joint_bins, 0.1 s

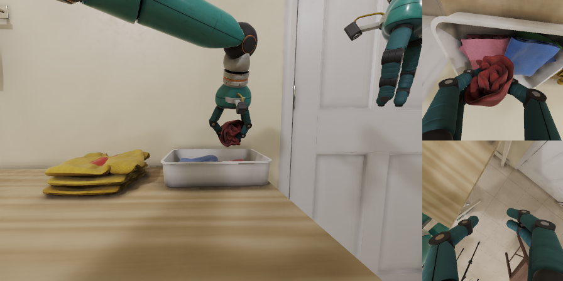R joints 100 84 -41 103 104 -107 97, 492 -295 997, 5 9 -99, 65 -76 -4, 49, tips 0 -34 145, 12 33 147, -12 33 147. L joints 132 24 -93 55 84 -71 -20, 702 -50 916, 50 4 -87, -10 99 -1, 20, tips 0 19 145, 12 -20 147, -12 -16 147. Torso joints 366. Base. Head 0 6. Camera 185 0 951, 99 0 -10, 0 -100 0

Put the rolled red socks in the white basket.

128 128 128 128 128 128 128 100 128 128 128 128 128 128 128 128 128 126 123 129 117 128 132 118 37 128 128 128 128 128 128 128 128 128 128 128 128 128 128 128
